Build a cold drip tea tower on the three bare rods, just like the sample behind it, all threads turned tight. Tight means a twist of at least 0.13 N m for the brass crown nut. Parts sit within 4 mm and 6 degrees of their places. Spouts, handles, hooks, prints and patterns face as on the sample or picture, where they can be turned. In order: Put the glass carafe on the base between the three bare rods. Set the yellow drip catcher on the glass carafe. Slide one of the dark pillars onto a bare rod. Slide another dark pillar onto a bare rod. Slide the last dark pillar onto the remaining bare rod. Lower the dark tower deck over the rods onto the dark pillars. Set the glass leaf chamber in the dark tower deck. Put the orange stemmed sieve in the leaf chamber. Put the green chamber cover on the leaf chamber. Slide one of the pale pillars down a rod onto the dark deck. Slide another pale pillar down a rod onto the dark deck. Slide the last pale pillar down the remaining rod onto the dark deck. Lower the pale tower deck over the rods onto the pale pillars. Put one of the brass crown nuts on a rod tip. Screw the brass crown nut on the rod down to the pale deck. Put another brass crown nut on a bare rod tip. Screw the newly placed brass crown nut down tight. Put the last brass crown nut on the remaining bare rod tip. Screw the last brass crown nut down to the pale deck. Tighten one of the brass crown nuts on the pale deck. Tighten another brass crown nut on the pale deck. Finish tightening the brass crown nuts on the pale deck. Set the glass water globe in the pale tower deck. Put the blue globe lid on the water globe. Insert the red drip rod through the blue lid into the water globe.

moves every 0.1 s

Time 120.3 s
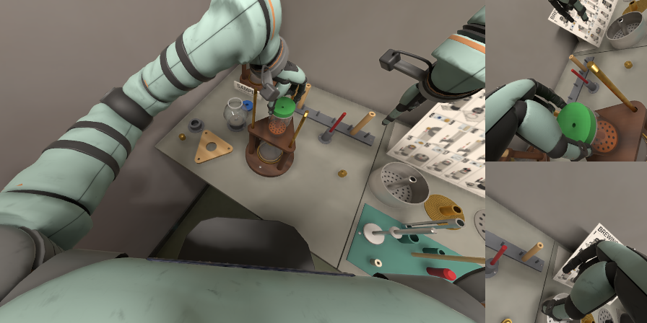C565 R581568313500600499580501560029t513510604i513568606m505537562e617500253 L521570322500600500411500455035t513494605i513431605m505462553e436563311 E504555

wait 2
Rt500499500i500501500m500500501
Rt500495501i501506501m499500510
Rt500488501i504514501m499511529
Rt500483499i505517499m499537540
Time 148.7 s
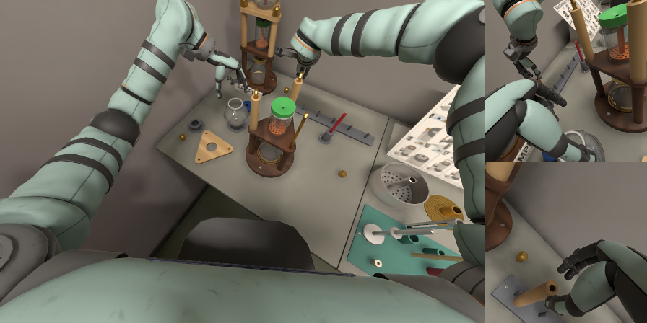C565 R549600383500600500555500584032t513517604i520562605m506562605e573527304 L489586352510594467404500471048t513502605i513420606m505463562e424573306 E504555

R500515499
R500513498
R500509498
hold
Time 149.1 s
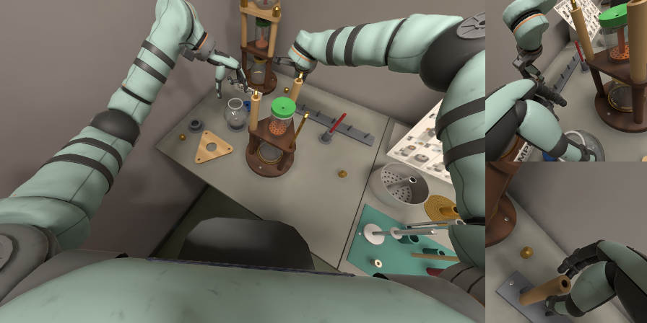C565 R548606383500600500555500584032t513517604i520562605m506562605e572531304 L489586352510594467404500471048t513502605i513420606m505463562e424573305 E504555

hold
R500498499
hold
Rt500504500i500497500m500497500
Rt500506500i500495500m500495500
Ri500495500
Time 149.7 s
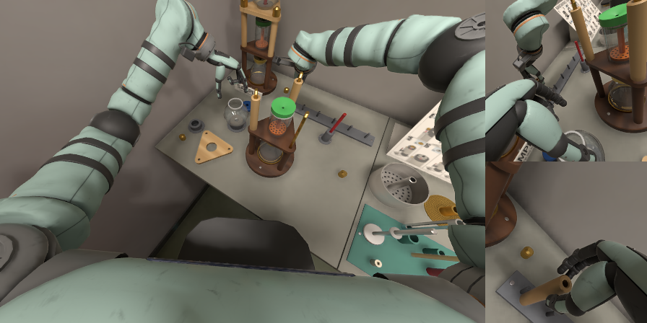C565 R548606383500600500555500584028t513519605i520560605m506560605e572531304 L489586352510594467404500471048t513502605i513420606m505463562e424573305 E504555

Rt500505500i500495500m500495500
Rt500504500i500495500m500495500
Rt500504500i500495500m500495500
Rt500504500i500494500m500495500
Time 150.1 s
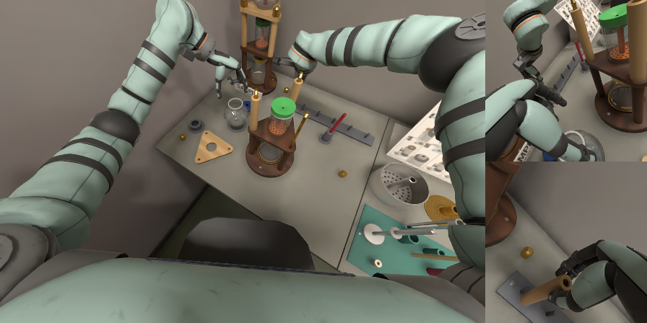C565 R548606383500600500555500584017t513524605i520554606m506554605e572531304 L489586352510594467404500471048t513502605i513420606m505463562e424573306 E504555

Rt500499500i500494500m500499500
Rt500504499i499498499m500499499
Rt501511497i499497498m500497498
Rt502517494i499495497m499494497
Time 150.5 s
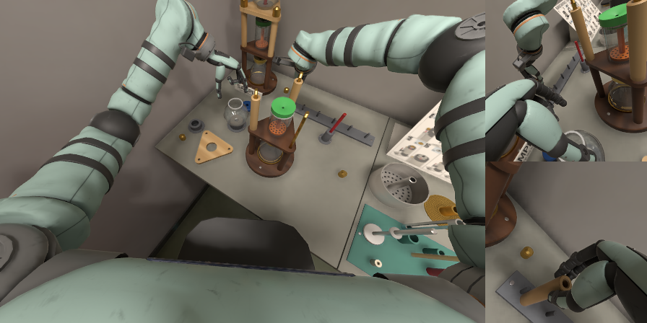C565 R548606383500600500555500584015t513524605i520552605m506553605e572531304 L489586352510594467404500471048t513502605i513420606m505463562e424573306 E504555

Rt501514496i499495498
R501497498i499493498
R501491498m500493498
R500483498
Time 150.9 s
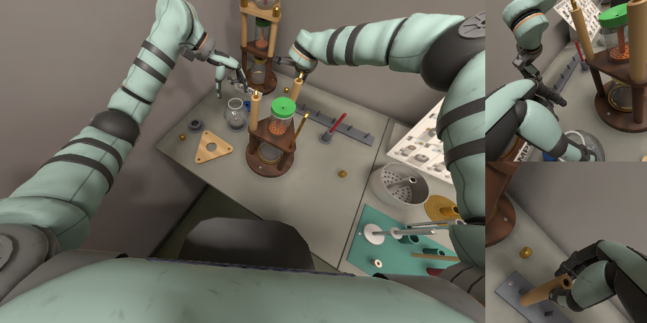C565 R549604383500600500555500584013t513526604i520552605m505553605e573530304 L489586352510594467404500471048t513502605i513420606m505463562e424573305 E504555

R499478497t501513496
R499476495
R497472486t501514496
R494468476m500493497e513476490
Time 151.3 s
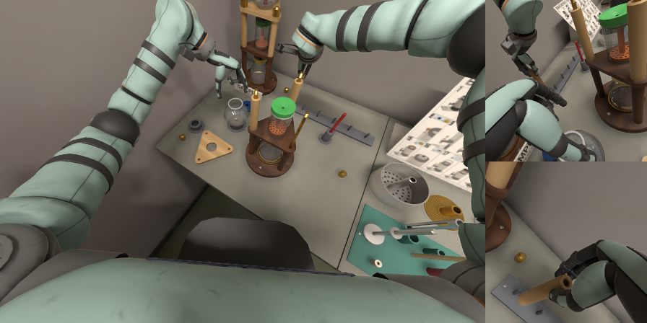C565 R548594380500600500555500584013t513526604i520552605m505552605e575523302 L489586352510594467404500471048t513502605i513420606m505463562e424573305 E504555

R492464467i498493498
R491462462500500500500
R492462460
R493462459
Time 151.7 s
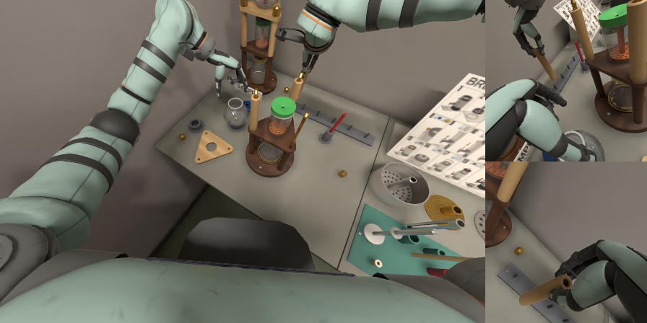C565 R545580367500600501554499584013t513526604i520552605m505552605e582508295 L489585351510594467404500471048t513502605i513420606m505463562e424573305 E504555

R495461459
R497461460
R497461460
R497461460
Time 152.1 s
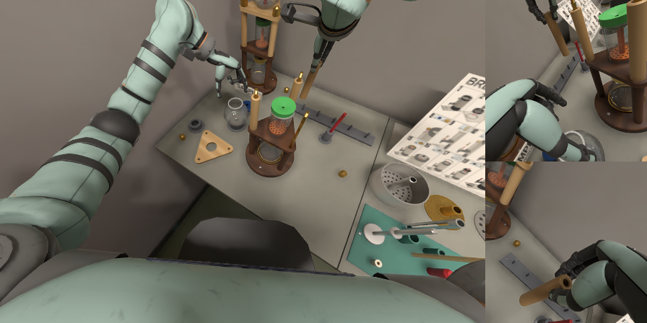C565 R543562348500600501555499584013t513526604i520552605m505552605e587495284 L489585352510594467404500471048t513502605i513420606m505463562e424573306 E504555

R496460460499500500500
R493461460
R490463459
R486465458
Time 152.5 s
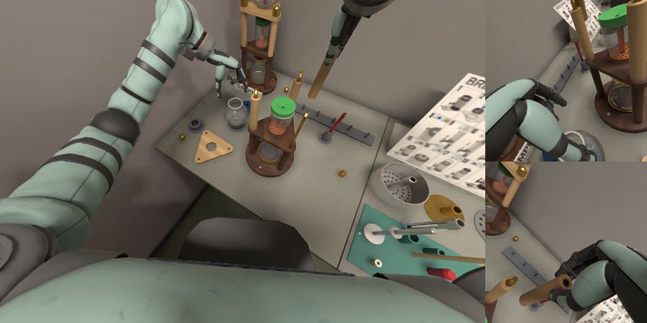C565 R541547333500600501554499584013t513526604i520552605m505552605e591486272 L489585352510594467404500471048t513502605i513420606m505463562e424573306 E504555

R483467458
R481469459
R481475463
R483482468e492491493
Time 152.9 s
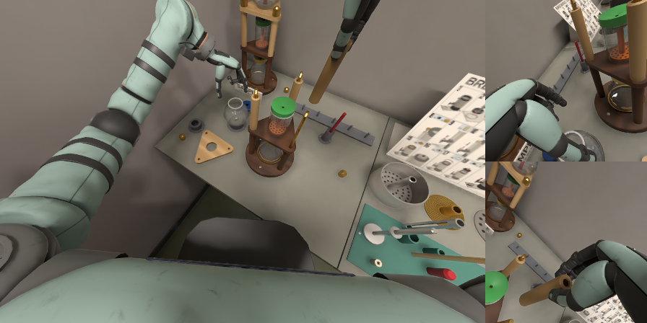C565 R533533313500600501554499584013t513526604i520552605m505552605e588478264 L489585352510594467404500471048t513502605i513420606m505463562e424573306 E504555

R489492478e496498501
R494501488e498502506
R497502494e499503505
hold
